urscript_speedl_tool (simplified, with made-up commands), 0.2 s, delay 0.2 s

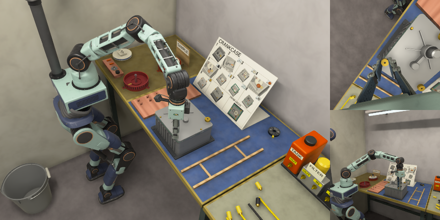R 47 928 821, 0 100 -1, 12 1 99, 23. Base. Camera 1061, 0 70 72, 100 0 0

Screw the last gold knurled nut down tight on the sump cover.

speedl(in_tool([0.000, -0.001, -0.002, 0.00, 0.00, 0.00]), a=5)
rq_move(190)
set_base([0.000, 0.000, 0.00])
